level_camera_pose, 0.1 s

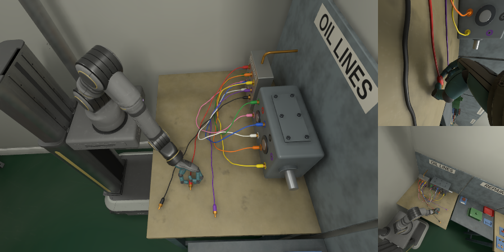R -46 809 253, -2 77 -64, 100 0 -3, 9, tips 14 24 90, 15 55 91, 5 37 62. Base. Camera 810, -6 84 54, 100 7 0
R489702313498577436600500497009t500500500i500500500m500500500 B500500500

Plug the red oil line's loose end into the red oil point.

R489703313498577436600500497008t501502500i500498500
